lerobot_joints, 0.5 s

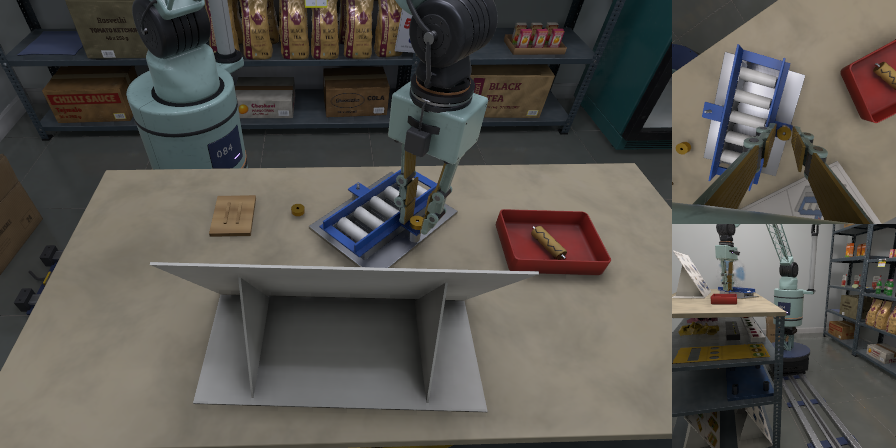R joints 12 35 98 0 46 -96, 801 -160 921, 0 0 -100, 100 -9 0, 32. Torso joints 18. Base. Camera 997 -743 1495, -38 59 -71, 84 55 1
{"j1.pos": 11.7, "j2.pos": 35.4, "j3.pos": 97.9, "j4.pos": -0.2, "j5.pos": 46.5, "j6.pos": -96.5, "grip.pos": 18, "t1.pos": 18.3, "forward.pos": 0.0, "left.pos": 0.0, "turn_left.pos": 0.0}

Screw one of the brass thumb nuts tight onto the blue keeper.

{"j1.pos": 11.7, "j2.pos": 35.4, "j3.pos": 97.9, "j4.pos": -0.2, "j5.pos": 46.5, "j6.pos": -96.4, "grip.pos": 0, "t1.pos": 18.3, "forward.pos": 0.1, "left.pos": 0.0, "turn_left.pos": 0.0}
